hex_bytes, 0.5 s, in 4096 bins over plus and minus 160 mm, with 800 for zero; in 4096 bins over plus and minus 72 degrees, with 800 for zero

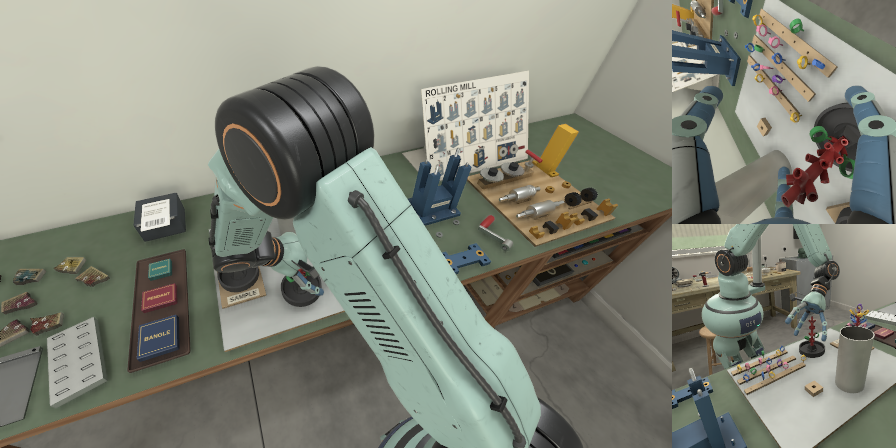R -44 617 470, 55 70 45, -70 68 -21, 142, tips 0 -81 146, 70 40 147, -70 41 147. Base. Camera 736, 0 73 69, 100 0 0

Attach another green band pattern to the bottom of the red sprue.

82671470E7858909042878008AB80275779C7FB8AE797801800800800
